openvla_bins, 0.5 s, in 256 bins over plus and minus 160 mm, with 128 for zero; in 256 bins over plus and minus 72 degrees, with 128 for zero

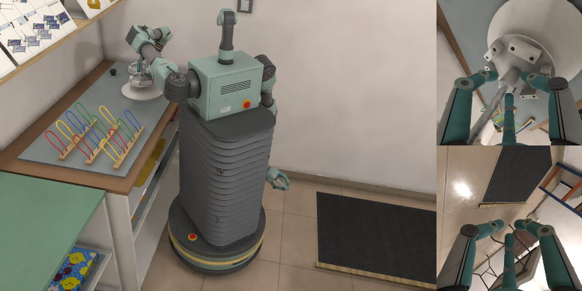R 386 237 2093, 75 64 15, 60 -56 -56, 22, tips 0 -19 146, 16 10 147, -16 10 147. L -408 -395 1991, -52 80 31, 73 23 64, 46, tips 0 31 146, 27 -16 147, -27 -16 146. Base. Camera 1781, 5 -80 -60

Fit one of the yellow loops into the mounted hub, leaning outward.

128 128 128 128 128 128 40 128 128 128 128 128 128 128 128 128 164 107 106 128 128 128 84 128 128 128 128 128 128 128 128 128 128 128 128
